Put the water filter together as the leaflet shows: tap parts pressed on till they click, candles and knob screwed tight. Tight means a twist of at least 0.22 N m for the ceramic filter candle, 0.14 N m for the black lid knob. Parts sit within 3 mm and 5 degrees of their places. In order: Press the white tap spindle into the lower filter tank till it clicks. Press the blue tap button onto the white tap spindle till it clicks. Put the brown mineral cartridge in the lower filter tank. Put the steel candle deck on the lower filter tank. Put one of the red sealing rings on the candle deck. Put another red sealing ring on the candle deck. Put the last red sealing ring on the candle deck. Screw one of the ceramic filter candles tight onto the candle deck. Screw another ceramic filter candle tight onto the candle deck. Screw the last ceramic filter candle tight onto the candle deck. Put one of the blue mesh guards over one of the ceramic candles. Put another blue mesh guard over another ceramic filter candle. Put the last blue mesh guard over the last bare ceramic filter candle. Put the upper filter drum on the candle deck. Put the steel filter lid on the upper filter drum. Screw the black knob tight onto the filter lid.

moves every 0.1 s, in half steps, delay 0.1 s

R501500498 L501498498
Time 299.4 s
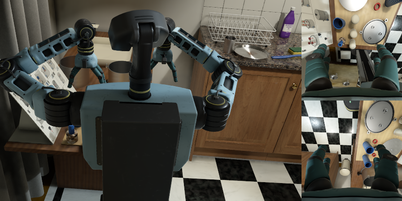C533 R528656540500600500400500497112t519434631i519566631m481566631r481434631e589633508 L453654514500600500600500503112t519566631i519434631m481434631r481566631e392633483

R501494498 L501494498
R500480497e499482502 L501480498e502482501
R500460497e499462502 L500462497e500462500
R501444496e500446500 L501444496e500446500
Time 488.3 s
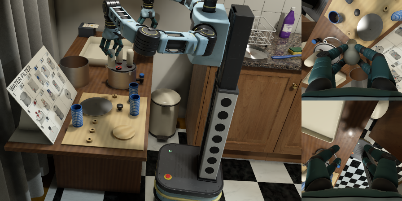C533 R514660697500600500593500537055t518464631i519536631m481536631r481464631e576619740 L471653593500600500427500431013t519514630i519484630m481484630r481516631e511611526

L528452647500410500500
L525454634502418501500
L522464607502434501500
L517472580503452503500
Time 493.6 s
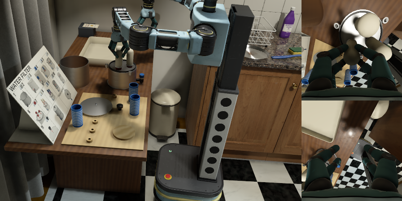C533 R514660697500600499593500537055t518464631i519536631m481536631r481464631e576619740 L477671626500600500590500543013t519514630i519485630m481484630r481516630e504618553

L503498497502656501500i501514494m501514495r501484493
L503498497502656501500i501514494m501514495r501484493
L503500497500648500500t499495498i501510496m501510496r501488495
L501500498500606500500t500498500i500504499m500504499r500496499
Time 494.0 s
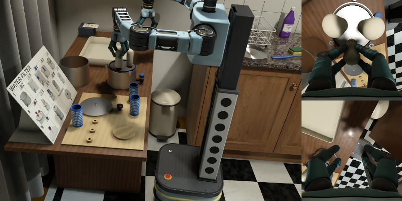C533 R514660697500600499593500537055t518464631i519536631m481536631r481464631e576619740 L477671626500600501585500447013t519514630i519485630m481484630r481516630e504618553

L501500498500558500500t500501500i500499500m500499500r500501500
Lt500503500i500497500m500497500r500503500
Lt500505500i500495500m500495500r500505500
Lt499509500i500492500m500492500r500507500
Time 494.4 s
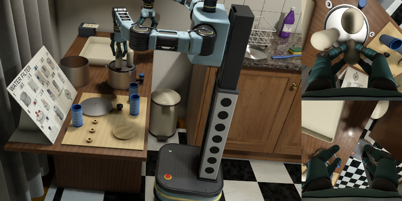C533 R514660697500600499593500537055t518464631i519536631m481536631r481464631e576619740 L477671626500600500553500415016t519515630i519483630m481483631r481518631e504619554

Lt499510500i500492500m500491500r500507500
L503498497t499506500i500496500m500496500r500503500
L503498497500492500500t500501500
L503498497500452500500
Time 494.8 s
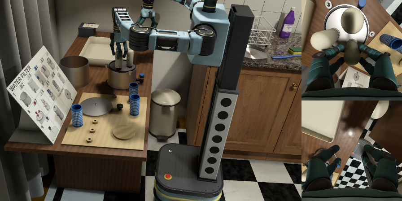C533 R514660697500600499593500537055t518464631i519536631m481536631r481464631e576619740 L477672626500600500552500415034t519525630i519475631m481475631r481525631e504619554

L503498497500406500500
L503498497500368500500e499494504
L503498497500352500500
L501498498500348500500
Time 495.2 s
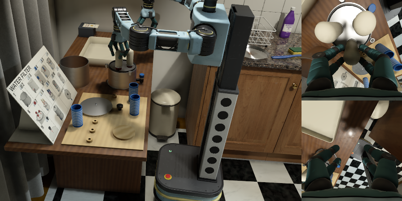C533 R514660697500600499593500537055t518464631i519536631m481536631r481464631e576619740 L477671625500600500582500443032t519524630i519475631m481475631r481524631e504618554

L501498498500348500500
L501498498500348500500
L503498497500346500500
L503498497500346500500
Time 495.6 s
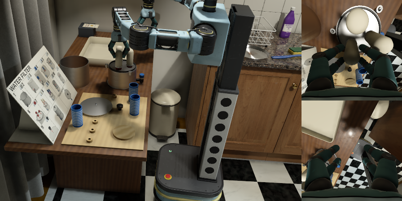C533 R514660697500600499593500537055t518464631i519536631m481536631r481464631e576618740 L477671626500600500597500526032t519524630i519475631m481475631r481524631e504618554

L503498497500346500500
L501498498500346500500
L501500498500346500500
L501500498500346500500e500492503
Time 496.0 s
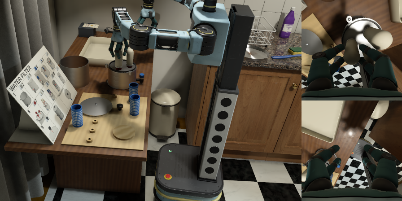C533 R514660697500600499593500537055t518464631i519536631m481536631r481464631e576618740 L477671625500600500541500591032t519524630i519475631m481475631r481524631e504618554

L503500497500348500500
L503498497500348500500
L503498497500346500500
L503498497500346500500
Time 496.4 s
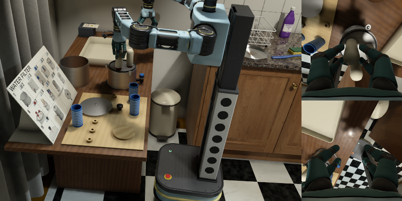C533 R514660697500600499593500537055t518464631i519536631m481536631r481464631e576619740 L477671626500600501457500590032t519524630i519475631m481475631r481524631e504617553

L503498497500346500500
L503498497500346500500
L501498498500346500500
L501498498501346498500
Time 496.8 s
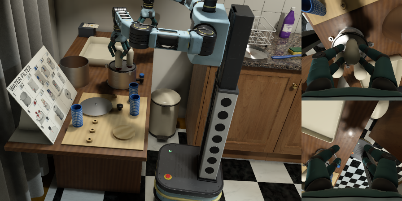C533 R514660697500600499593500537055t518464631i519536631m481536631r481464631e576619740 L477671625500600500403499524032t519524630i519475631m481475631r481524631e504616553

L501498498501356498500t500496500i500504500m500504500r500496500
L503500497501396498500
L503500497500442500500r500496500
Lt500496500i500504500m500504500r500496500
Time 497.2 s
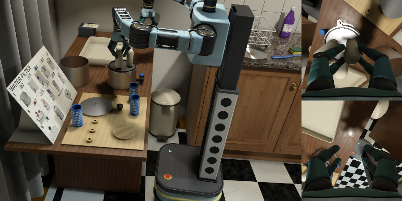C533 R514660697500600499593500537055t518464631i519536631m481536631r481464631e576619740 L477671626500600501415500447027t519521630i519478631m481478631r481522631e504616553

Li500504501m500504501r500496501
Lt500496501r500496501
Lt500496500i500504500m500504500r500495500
Lt500501501i500505500m500505500r500499500
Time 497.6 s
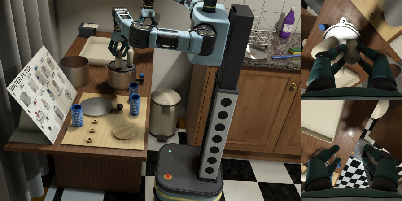C533 R514660697500600499593500537055t518464631i519536631m481536631r481464631e576619740 L477671625499600500421500439020t519517631i519482631m481482631r481518632e504616553

Lt500498499i500504498m500505498r500495498
Lt500494498i500510497m500510497r500489496
Lt500489496i500515494m500515494r500482493
Lt500489496i500516494m500516494r500482493
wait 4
L501498496
L502498494
hold
hold
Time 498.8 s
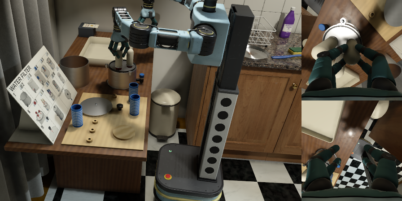C533 R514660697500600499593500537055t518464631i519536631m481536631r481464631e576619740 L477671625500600500421500439014t519515630i519484631m481484631r481516631e504616553

hold
L503498497500546500500
L503498497500594500500
L503498497500632500500
L503498497500644500500
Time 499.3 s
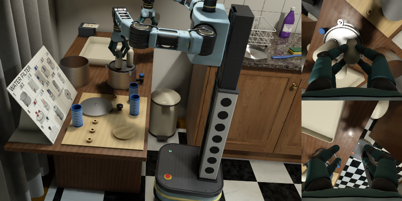C533 R514660697500600499593500537055t518464631i519536631m481536631r481464631e576619740 L477671625500600500410500456014t519515630i519484631m481484631r481516631e504616553

L503498497500648500500
L503498497499648502500
L503498497500648503500
L503498497502648501500
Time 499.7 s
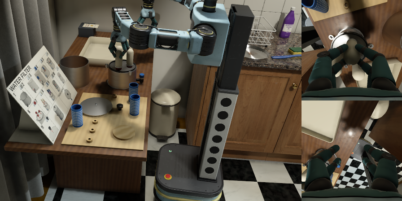C533 R514660697500600499593500537055t518464631i519536631m481536631r481464631e576619740 L477671625500600500407500537014t519515630i519484631m481484631r481516631e504617553

L503498497502648501500
L503498497500648500500
L503498497500648500500
L503498497500648500500
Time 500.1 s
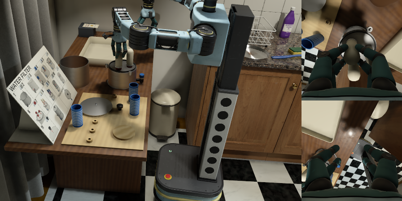C533 R514660697500600499593500537055t518464631i519536631m481536631r481464631e576619740 L477671625500600500465500594014t519515630i519484631m481485631r481516631e504617553

L503498497502648501500
L503498497502648501500
L503498497502648501500
L503498497502648501500
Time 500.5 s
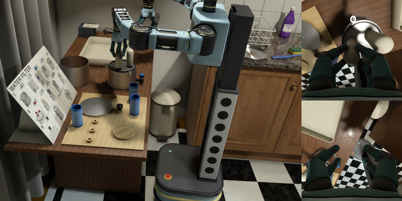C533 R514660697500600499593500537055t518464631i519536631m481536631r481464631e576619740 L477671625500600500547500588014t519515630i519484631m481485631r481516631e504618553

L503498497502648501500
L503498497502648501500
L503498497500648500500
L503498497500648500500
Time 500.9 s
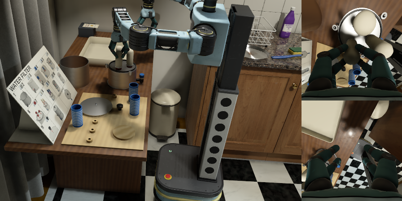C533 R514660697500600499593500537055t518464631i519536631m481536631r481464631e576619740 L477672625500600500597500523014t519515630i519484631m481485631r481516631e504618553

L503498497500648500500
L503498497502640501500t499494497i500512495m500511495r500487495
L503498497500602500500t500498500i500504499m500504499r500496499
L503498497500556500500t500501500i500499500m500499500r500501500
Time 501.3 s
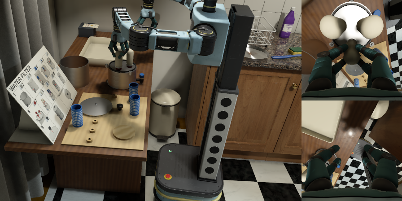C533 R514660697500600499593500537055t518464631i519536631m481536631r481464631e576619740 L477672625500600500588500452014t519515630i519484631m481485631r481516631e504619553

L501498496500522500500t500503500i500497500m500497500r500503500
Lt500505500i500495500m500495500r500505500
Lt499508500i500493500m500492500r500508500
Lt499508501i500493500m500492500r500506500
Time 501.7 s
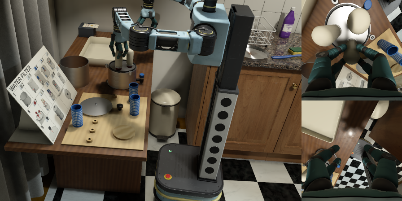C533 R514660697500600499593500537055t518464631i519536631m481536631r481464631e576619740 L477671625500600500566500425021t519518631i519481631m481482631r481519631e504619553

Lt499504501i500496500m500496500
L504500498500492500500t500501500i500499500m500499500r500501500
L504500498500450500500
L503498497500404500500m500501500
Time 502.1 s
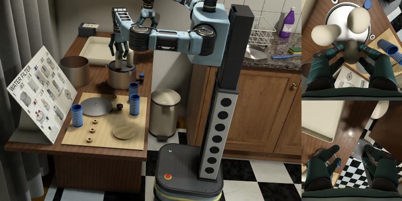C533 R514660697500600499593500537055t518464631i519536631m481536631r481464631e576619740 L477672625500600500567500425034t518525631i519475631m481475631r481524631e504619553

L503498497500368500500e500490503
L501498498500354500500
L501498498500348500500
L501498498500346500500
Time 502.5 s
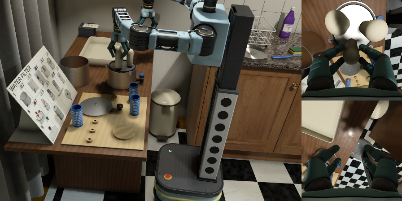C533 R514660697500600499593500537055t518464631i519536631m481536631r481464631e576619740 L477672625500600500598500479033t519524631i519475631m481476631r481524631e504618553

L503498497500346500500
L503500497500346500500
L503500497502348501500
L501500498500348500500
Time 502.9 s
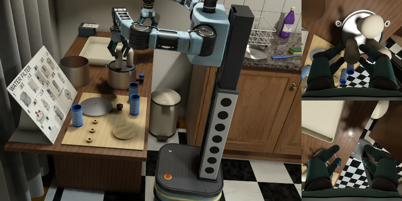C533 R514660697500600499593500537055t518464631i519536631m481536631r481464631e576619740 L477671625500600500579500561033t519524631i519475631m481476631r481524631e504617553

L501498498500346500500
L501498498500346500500
L503498497500346500500
L503498497500346500500
